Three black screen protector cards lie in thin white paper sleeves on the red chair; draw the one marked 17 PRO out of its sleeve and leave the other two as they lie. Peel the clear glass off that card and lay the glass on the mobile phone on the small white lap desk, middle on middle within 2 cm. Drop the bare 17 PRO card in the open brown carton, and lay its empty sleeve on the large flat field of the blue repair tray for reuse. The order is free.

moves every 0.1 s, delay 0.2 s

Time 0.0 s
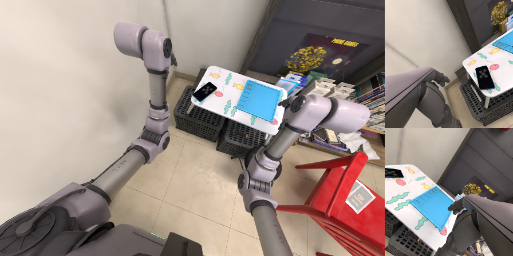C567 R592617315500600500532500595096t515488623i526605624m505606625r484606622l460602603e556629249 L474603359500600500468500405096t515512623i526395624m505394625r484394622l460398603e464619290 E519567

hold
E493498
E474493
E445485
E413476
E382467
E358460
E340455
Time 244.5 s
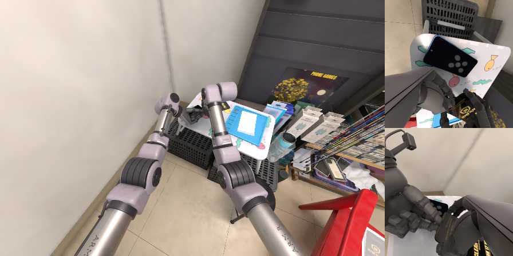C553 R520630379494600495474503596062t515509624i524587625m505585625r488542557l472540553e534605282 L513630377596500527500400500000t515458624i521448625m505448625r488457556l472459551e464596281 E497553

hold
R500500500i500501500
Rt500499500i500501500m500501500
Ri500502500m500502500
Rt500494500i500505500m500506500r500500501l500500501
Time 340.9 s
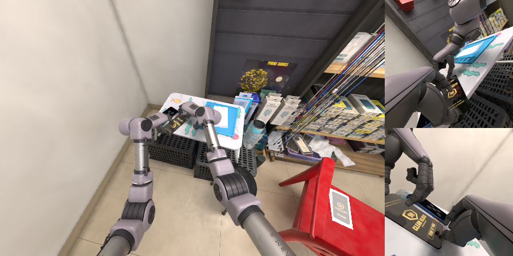C553 R485642383460584535436446555009t514534624i521559625m505559625r489540566l473538560e532616275 L466641358519595523440530426040t514481624i523426625m505426625r489460566l473462559e454634258 E497553

hold
L503507500501500499500
hold
L503507501
Rt504500501 Lt501496500
hold
L503507500
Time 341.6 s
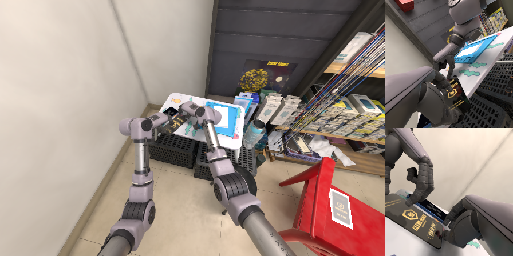C553 R485642384460584535436446555009t514535624i521559625m505559625r489540566l473538560e532616275 L466641358518595523440530426041t515482624i523426625m505426625r489460566l473462559e454634258 E497553

Lt501495500
hold
Lt501494500
hold
Rt504500500 L504507500
hold
Lt501493500
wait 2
Lt501492499
L504508501
Rt505500500
L504507501t502491499
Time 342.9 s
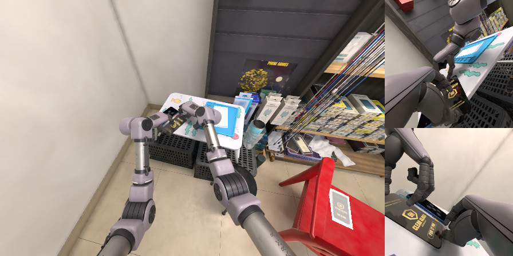C553 R485642384460584536436446555008t515535624i521559625m505559625r489540566l473538560e532616275 L466641358518596523440530426041t515482625i523426625m505426625r489460566l473462559e455634258 E497553

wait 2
L505507501t501490499
Rt505499500 Lt501489499
hold
Lt501488498
L504508501t502487498
hold
Lt502486498
hold
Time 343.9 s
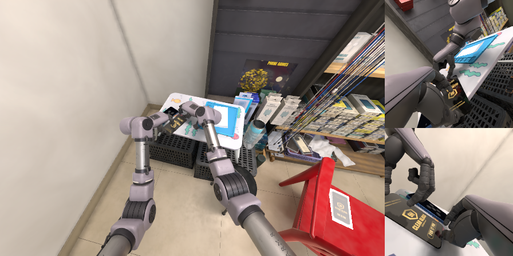C553 R485642384460584536436446555009t515535624i521559625m505559625r489540566l473538560e532616275 L466641359518596523440529426042t515483624i523426625m505426625r489460566l473462559e455633259 E497553

L505507501t501486498
Lt501486498
L505507501
Lt502486498
Rt507501500
hold
Rt508502500 Lt503486499
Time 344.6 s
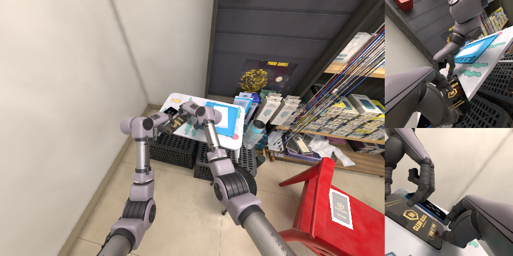C553 R485642384460584536436446555010t513534624i521559625m505559625r489540566l473538560e532616275 L466641359518596523440529426041t514482624i523426625m505426625r489460566l473462559e455633259 E497553

Rt509503500 Lt503485499
Rt506502500
Lt501500500
Lt500505501
Lt499508501
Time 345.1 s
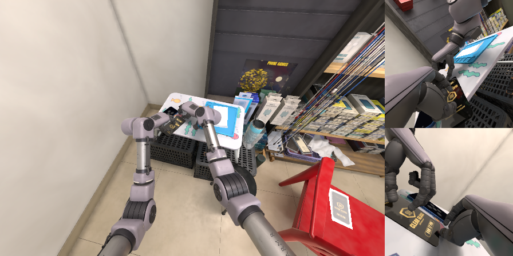C553 R485642383460584535436447555008t520536624i521559625m505559625r489540566l473538560e532616275 L468643359519595524440530426025t517466623i523426625m505426625r489460566l473462559e455633258 E497553

Lt498511502
Rt495500500 Lt498512502
Rt494500500 Lt498514502
L499501499t498515502
L499499499t498516502
L499496499t498515501
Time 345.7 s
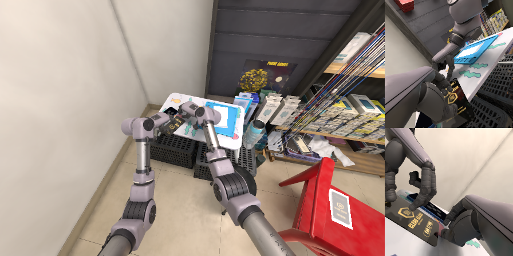C553 R485642383460584535436446555008t516536624i521559625m505559625r489540566l473538560e532616275 L468642360520595524440531426034t516475624i523426625m505426625r489460566l473462559e455633258 E497553

L499494499t498512501i500501500m500501500
L497492497497496496500t499503500
Rt500499500 L494491495492491491500m500500501
L491493493487487486500t501493500i500502500m500502500
L490494492486486485500
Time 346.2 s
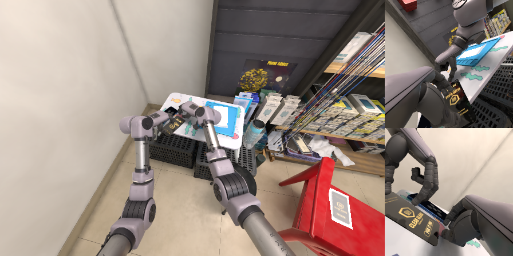C553 R485642383460584535436446555008t515535624i521559625m505559625r489540566l473538560e532616275 L466638358525595519449530419045t514486625i523427625m505426626r489460566l473462559e454633259 E497553

L489496491486485485500t501494500i500503500m500503500
L490496492486485485500i500501500m500500501
L491497492486485485500t501490498i500505499m500504499r500500499
L491497492487485485500t500498500i500501500m500502500r500501500
L490497492487485485500t500497500i500502500m500503500r500500501
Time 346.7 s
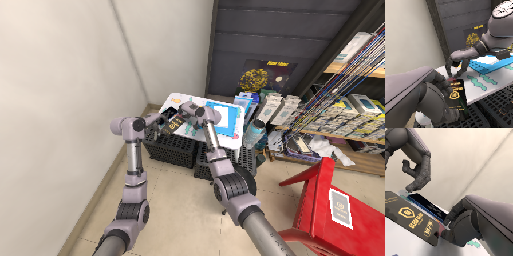C553 R485642383460584535436446555008t515535624i521559625m505559625r489540566l473538560e532616275 L462636354545589506476519405033t515478624i523430625m505429625r489460566l473462559e448635257 E497553

L490498492487485485500t500497500i500501500m500502500r500499500
L491498492487485485500t501486497i499506499m500507498r500499498l500500498
L491499492486485486500t499498500i500502500m500502500r500500499l500501500
L492499492486485485500t499500500i500499500r500501501
L492500492486485485500t500495499i500502499m500503499r500500499l500500499
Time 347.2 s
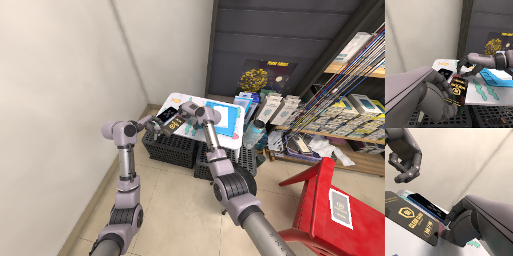C553 R485642383460584535436446555008t515535624i521559625m505559625r489540566l473538560e532616275 L458634349566575502506498400017t516468623i522435625m505436624r489459565l473462558e442638254 E497553

L493501492487485485500t500501500i500500501m500501500r500500501l500500501
L494502494487485486500t500501500i500499500
L495503495487484486500t501493498i500503499m500504499r500500499l500499500
L496504496486484485500t500502501i500501500m500500501r500500501l500499500
L497504496487484485500t500499500m500501500r500500501
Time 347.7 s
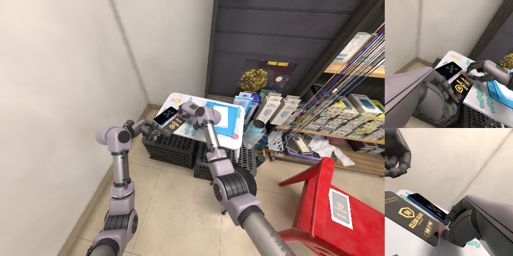C553 R485642383460584535436446555008t515535624i521559625m505559625r489540566l473538560e532616275 L456634346583555509530468410013t516465622i522436624m505438624r489460565l473462559e438641249 E497553

L497504496487484486500t500492498i500505499m500505498r500500498l500500498
L497505495487484486500t500502501i500501500m500499500r500500499l500501500
L497506496487485486500t500499500i500501500m500501500
L498507496487485486500t499507502i500498501m500496502r500500502
L498507497487484486500m500498501r500500501l500500501
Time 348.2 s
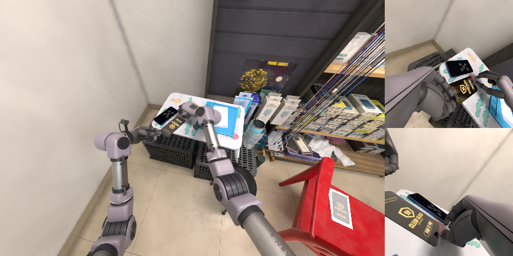C553 R485642383460584535436446555008t515535624i521559625m505559625r489540566l473538560e532616275 L454636344590537521540443429012t515465623i522438625m505439624r489460565l473463559e437644245 E497553

L499507497487483486500
L500507497487483486500
L500507497487484486500t500501500
L500508497487484486500
L500508497488484486500
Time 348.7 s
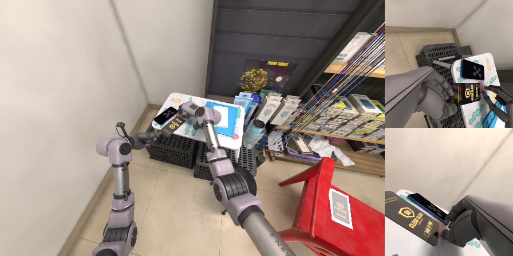C553 R485642383460584535436446555008t515535624i521559625m505559625r489540566l473538560e532616275 L454639344588520543539417460018t515470624i522437625m505437625r489460566l473463560e438646240 E497553

L501508498488484486500
L501509498487484487500
L502509498487483486500
L502509498488483487500
L502509498487483487500
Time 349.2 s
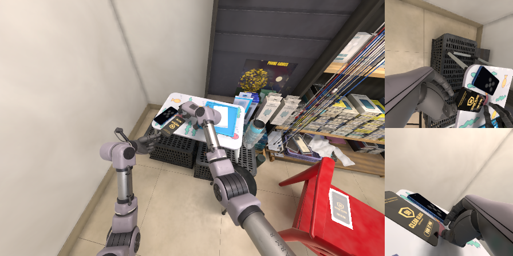C553 R485642383460584535436446555008t515535624i521559625m505559625r489540566l473538560e532616275 L454643343576511564524403489018t515470624i522437625m505437625r489460566l473463560e442648237 E497553

L503508501488485488500
L507507505491488490500
L508505508495492494500
L507503508
L504502506
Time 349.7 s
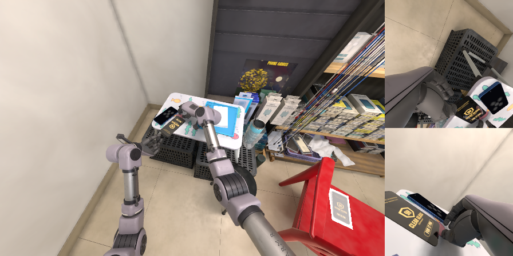C553 R485642383460584535436446555008t515535624i521559625m505559625r489540566l473538560e532616275 L456646346562511578507401508018t515470624i522437625m505437625r489460566l473463560e448648237 E497553

L502501503
hold
hold
hold
L501500502t500498500m500501500
L502500504t501493499i500503500m500503499r500500499l500500499
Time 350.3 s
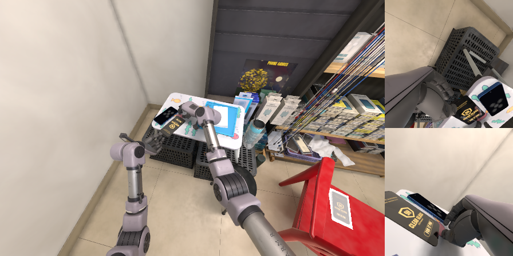C553 R485642383460584535436446555008t515535624i521559625m505559625r489540566l473538560e532616275 L457647347562511578507401508018t515470624i522437625m505437625r489460566l473463560e450648238 E497553

L504500505t500498500i500502500m500502500r500500501l500499500
Rt499500500 L504500504t501495499i500502499m500503499r500500499l500500499
L503500503t500501500i500501500m500500501r500500501l500500501
L501501502t500498500i500501500m500501500r500500499l500501500
Lt500493498i500504499m500503498r500500498l500500498
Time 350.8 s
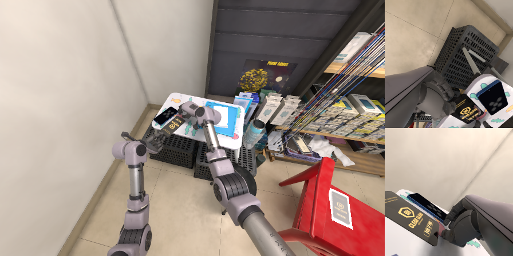C553 R485642383460584535436446555008t515535624i521559625m505559625r489540566l473538560e532616275 L458647349562511578507401508010t515464623i522439625m505440625r489460566l473462559e451647240 E497553

L500500501t500502501i500500501m500500499r500500501l500499500
Rt501500500 Lt500502501i500499501m500501501r500500501l500500501
Lt500500502i500502501m500502502
Li499506500m500504501
Lt500495500i499506500m500505500
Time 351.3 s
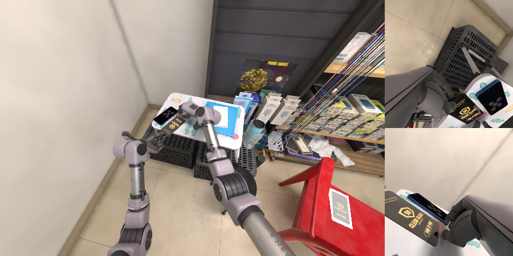C553 R485642383460584535436446555008t515536624i521559625m505559625r489540566l473538560e532616275 L458647349562511578507401508006t515463625i521442626m505442626r489460566l473463560e451647240 E497553

Lt500494500i499507500m500506500
Lt500494499i500503499m500502499
Lt501483494i499509496m500507496r500500498l500499498
Lt503472487i499514493m500512493r500500497l500500497
Lt505467483i499515492m500514492r500500497
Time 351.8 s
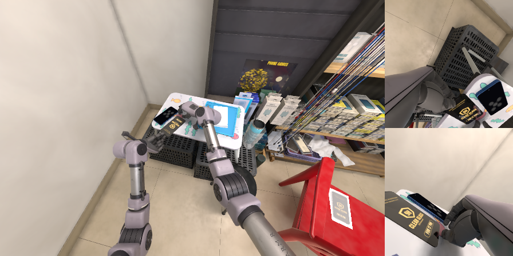C553 R485642383460584535436446555008t515536624i521559625m505559625r489540566l473538560e532616275 L458647349562511578507401508000t515459625i521449626m505448625r489460565l473462559e451647240 E497553

Lt505469483r500500497l500500498
Lt505468484i499518492m500515492r500500497l500500498
Lr500500497l500500498
hold
Lt506469484m500516491r500499497l500499498
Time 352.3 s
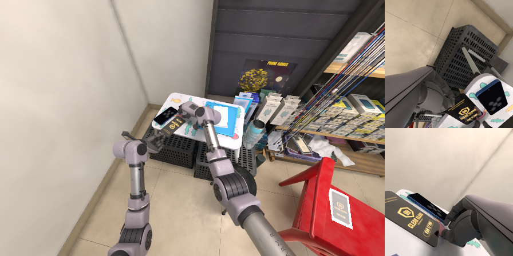C553 R485642383460584535436446555008t515536624i521559625m505559625r489540566l473538560e532616275 L458647349562511578507401508000t514457624i521448626m505447625r489460560l473463555e452647240 E497553

R500498500
R501490501
R501482501 Lr500499498l500499498
R501478501 L500498500
R500479500 L500495500
R499481500 L500492500
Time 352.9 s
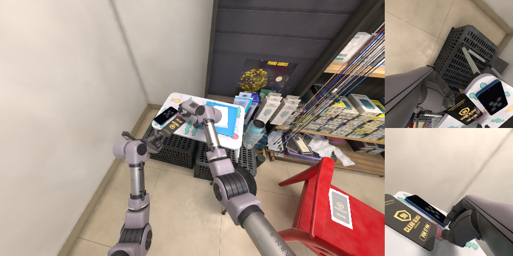C553 R485636384460584535436446555008t515536624i521559625m505559625r489540566l473538560e531615275 L458647349562511578507401508000t515457624i521448626m505448625r488458556l472461552e451647240 E497553

R498484499 L500489501i498519491r500499500l500499499
R498487500499500499500 L498486504
R498490501498501498500 L496484507
R497493502497501496500 L493485510499500500500
R497497501496501495500 L491486514
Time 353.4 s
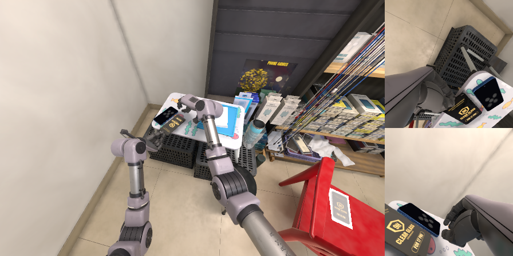C553 R484629383461585535436447556008t515536624i521559625m505559625r489540566l473538560e530612276 L458642350562511578507401508000t515457624i521447626m505448625r488457556l472460551e451645243 E497553

R496498502495501495500 L488489518
R496500502494502494500 L487493521499501501500
R496499503494502494500 L486496522
R496499503494502494500 L487498521499500501500
R496499503495501494500 L487499519499499501500
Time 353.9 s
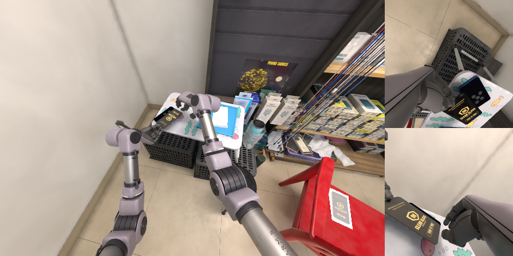C553 R483628384470591527433460562008t515536624i521559625m505559625r489540566l473538560e527605279 L452636359563513577508401510000t515457624i521447626m505448625r488457556l472460551e444639253 E497553

R497499501496501495500 L490500517499500501500
R498499501497501496500 L492500513499500501500
R499500501497501497500 L494500510
R499500501498501498500 L496500506
L498500503
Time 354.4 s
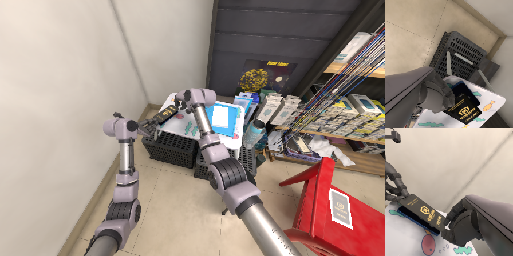C553 R482628385477595521431469566008t515536624i521559625m505559625r489540566l473538560e525597282 L447636367562515577510401511000t515457624i521447626m505448625r488457556l472460551e440633259 E497553

hold
hold
hold
hold
Lt507468483m500514492
